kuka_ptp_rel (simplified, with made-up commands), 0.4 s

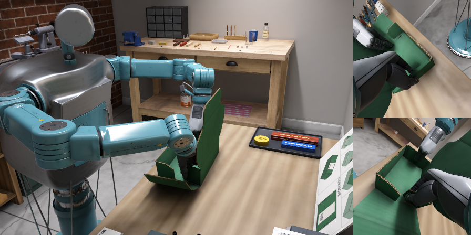R joints 104 30 -95 75 122 -62 -46, 568 -78 31, -10 2 -100, 10 100 1, 0, tips 17 39 124, 17 50 125, 6 45 62. L joints 98 30 -79 90 91 -83 -29, 537 115 42, 4 35 -94, -5 94 35, 0, tips 16 -38 122, 16 -57 123, 7 -45 64. Torso joints 201. Base. Camera 884 -814 563, -39 83 -40, 91 41 -4

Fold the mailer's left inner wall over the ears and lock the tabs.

L: PTP_REL {A1 -6.07, A2 6.78, A3 6.47, A4 2.44, A5 5.76, A6 7.66, A7 -6.95}
L: SET_thumb({thumb_x 1.2, thumb_y -4.5, thumb_z -1.8})
L: SET_index({index_x 1.0, index_y 5.1, index_z -1.5})
L: SET_middle({middle_x 0.0, middle_y -0.7, middle_z -1.2})
